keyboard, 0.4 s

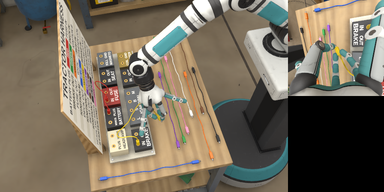R 10 1054 592, 28 90 -34, -57 44 69, 20, tips 0 -17 146, 113 -37 129, 12 14 147, -12 14 147, -112 -36 130. Base. Camera 1171, -4 84 55, 100 5 0

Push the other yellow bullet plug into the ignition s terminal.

> a32 r22 w27 i8 q9 j9 x15 middle -1 0 0 ring 1 1 -1
